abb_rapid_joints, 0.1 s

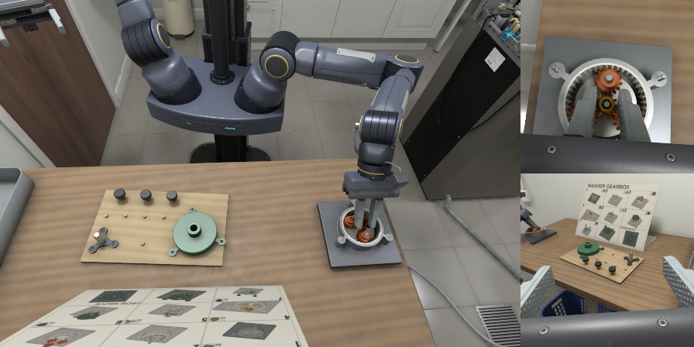R joints -10 -36 -69 113 37 86 66, 229 -391 1132, 74 66 -12, 67 -74 4, 110. L joints 79 67 100 101 78 -75 34, 521 437 929, 53 10 -84, 18 -98 0, 21. Torso joints 478. Base. Camera 842 196 1543, -57 -2 -82, -10 99 5
T_ROB_R: MoveAbsJ [-9.9,-36.3,-68.6,112.8,37.0,85.6,66.3], vmax, fine, tool0;
T_ROB_R: g_MoveTo 110.0;
T_ROB_L: MoveAbsJ [78.7,67.1,99.8,101.4,78.1,-75.0,33.6], vmax, fine, tool0;
T_ROB_L: g_MoveTo 21.0;
Set_torso [478.0];
Set_base [0.0,0.0,0.0];

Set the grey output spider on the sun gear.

T_ROB_R: MoveAbsJ [-10.0,-36.3,-68.7,112.8,36.9,85.6,66.2], vmax, fine, tool0;
T_ROB_L: MoveAbsJ [76.6,64.9,102.5,100.7,80.7,-78.1,33.8], vmax, fine, tool0;
T_ROB_L: g_MoveTo 31.0;
